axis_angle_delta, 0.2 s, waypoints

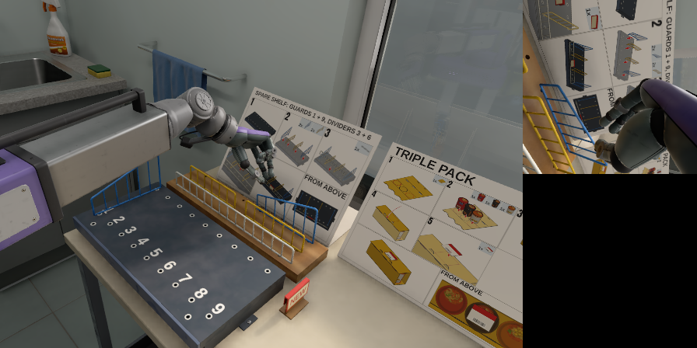R 824 196 1016, 23 -59 -78, 92 38 -1, 16, tips 15 32 122, 23 63 123, 6 63 123, -8 31 78, -18 32 70. Base. Camera 376 -385 1474, 51 68 -53, 82 -56 8

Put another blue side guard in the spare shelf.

position: 3.1 -3.0 -1.3; rotation: -0.08 -0.10 -0.99 7.8; thumb: 0.0 0.0 0.0; index: 0.0 0.0 0.0; middle: 0.0 0.0 0.0; ring: 0.0 0.0 0.0; little: 0.1 0.1 0.0
